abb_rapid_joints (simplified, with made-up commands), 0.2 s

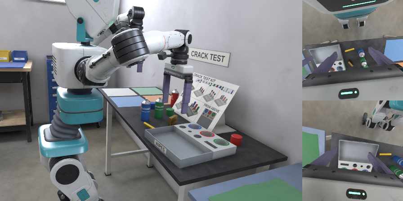R joints -4 112 22 117 -63 95 -147, 337 -379 227, 0 0 -100, 0 100 0, 128. L joints 129 6 -83 92 -51 98 -89, 301 -41 324, 0 0 -100, 0 100 0, 128. Torso joints 357. Base. Camera -160 -1095 489, 46 84 -28, 89 -46 8
T_ROB_R: MoveAbsJ [-4.0,111.9,21.6,116.7,-62.7,94.5,-147.2], v10, fine, tool0;
T_ROB_R: g_MoveTo 128.0;
T_ROB_L: MoveAbsJ [128.8,6.1,-83.3,91.6,-50.6,97.9,-89.2], v10, fine, tool0;
T_ROB_L: g_MoveTo 128.0;
Set_torso [357.2];
Set_base [0.0,0.0,0.0];

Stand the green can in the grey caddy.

T_ROB_R: MoveAbsJ [-4.9,112.5,21.8,116.1,-62.6,94.0,-147.6], v80, fine, tool0;
T_ROB_L: MoveAbsJ [128.5,5.9,-83.6,91.1,-50.8,98.0,-89.7], v150, fine, tool0;
Set_base [23.7,-0.1,-1.4];
